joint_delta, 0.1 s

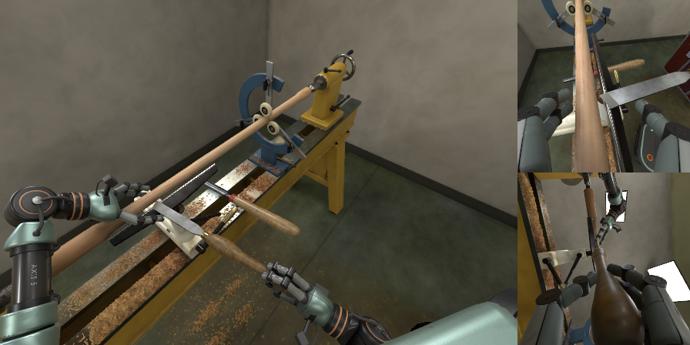R joints -47 6 119 -54 47 58, 322 -104 1114, 74 66 15, -7 -15 99, 12, tips 0 -16 144, 12 13 144, -12 15 145. L joints 23 13 93 -120 90 -149, 585 142 1136, 29 -73 -62, -94 -34 -4, 90, tips 0 55 146, 12 -53 146, -12 -52 147. Torso joints 896. Base. Head -17 46. Camera 129 -23 1659, 66 -21 -72, -29 -96 0

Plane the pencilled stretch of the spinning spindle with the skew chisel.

R501497497502504497488t500516494i500484491m500479489 L487490517490501505501t500500500i500501500m500500500 B500500500
